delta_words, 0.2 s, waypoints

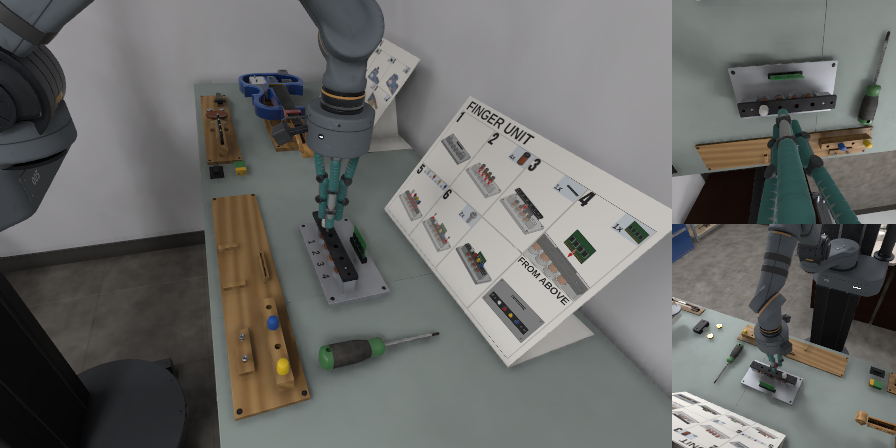R 22 388 510, -1 100 -1, 84 0 -54, 16. Base. Camera 493, 5 62 78, 100 -8 0

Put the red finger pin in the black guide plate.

R right 5 down 11 away 7 tipaway 0 close 7 B500501500
